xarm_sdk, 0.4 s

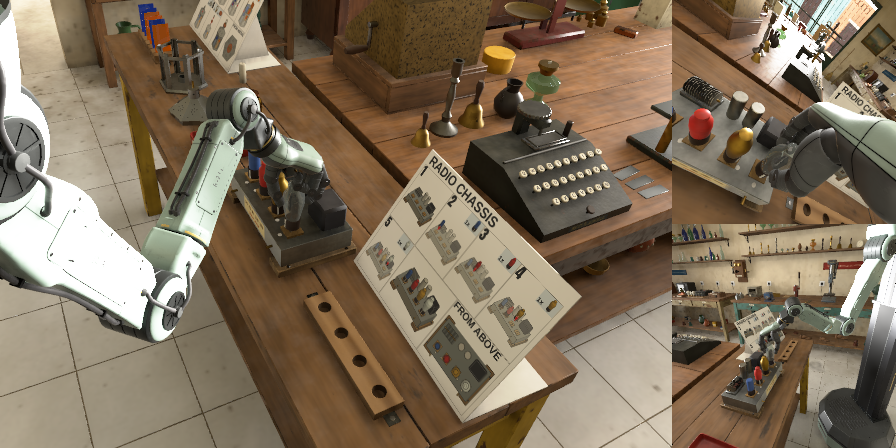R 666 31 967, 0 2 -100, 80 -61 -1, 39, tips 20 27 148, 31 85 150, 8 85 150, -13 52 67. Base. Camera -118 -428 1683, 69 32 -65, 47 -88 7
arm.set_servo_cartesian([665.8, 30.6, 967.5, -179.6, -0.8, 52.7])
arm.set_gripper_position(285)
arm.move_thumb(19.6, 27.2, 148.2)
arm.move_index(30.9, 85.4, 150.0)
arm.move_middle(7.6, 84.6, 149.8)
arm.move_ring(-13.4, 52.2, 67.0)
base.move(0.0, 0.0, 0.0)

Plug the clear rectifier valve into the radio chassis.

arm.set_servo_cartesian([665.9, 30.7, 962.1, -179.6, -0.8, 52.7])
arm.set_gripper_position(179)
arm.move_thumb(21.7, 52.8, 140.9)
arm.move_index(29.0, 70.7, 146.3)
arm.move_middle(7.4, 72.5, 146.2)
arm.move_ring(-13.4, 52.3, 67.0)
